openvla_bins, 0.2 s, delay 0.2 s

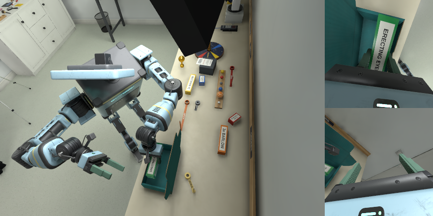R -175 235 687, 91 37 -19, -16 -11 -98, 110. L -39 277 976, 17 74 65, -94 -7 33, 41. Base. Camera 1082, -14 -58 -80

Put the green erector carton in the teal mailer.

128 128 128 128 128 128 255 128 128 127 128 128 128 86 128 128 128
